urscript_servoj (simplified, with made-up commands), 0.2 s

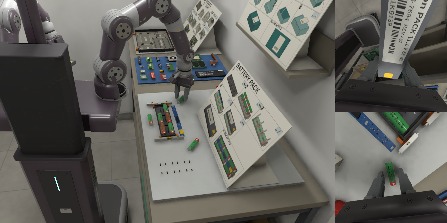R joints 61 16 39 100 1 26 -33, 226 -486 36, 0 1 -100, 48 88 1, 36. L joints 2 31 25 80 22 55 -132, 472 132 87, -15 -31 -94, 90 -43 0, 59. Torso joints 692. Base. Camera -861 -362 781, 79 -4 -61, -3 -100 4
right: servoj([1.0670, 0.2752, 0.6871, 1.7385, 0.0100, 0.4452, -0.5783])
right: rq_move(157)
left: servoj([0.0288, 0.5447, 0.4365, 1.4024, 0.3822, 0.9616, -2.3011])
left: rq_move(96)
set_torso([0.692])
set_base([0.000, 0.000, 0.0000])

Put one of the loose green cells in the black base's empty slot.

right: servoj([1.0656, 0.2804, 0.6923, 1.7376, 0.0096, 0.4325, -0.5770])
left: rq_move(123)
set_base([0.000, 0.000, -0.0001])
